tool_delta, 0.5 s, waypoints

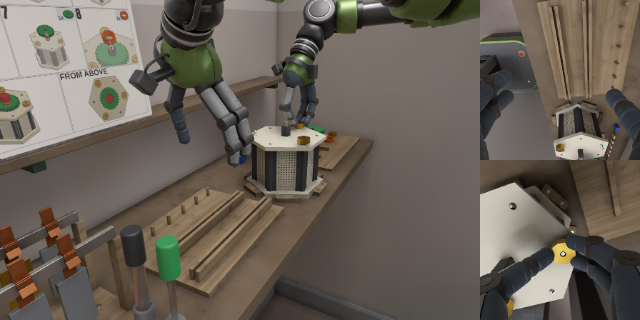R 134 210 790, 1 100 1, 73 -1 69, 13, tips 0 -14 141, 12 15 145, -12 18 146. L -48 149 450, 15 98 15, -72 0 69, 99, tips 0 59 146, 12 -58 147, -12 -57 147. Base. Camera 351, -1 36 93, 100 3 0

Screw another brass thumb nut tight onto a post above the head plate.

R498501502500500501498t500499500i500501500m500501500 L500500500500500500501t500500500i500500500m500500500 B500500500
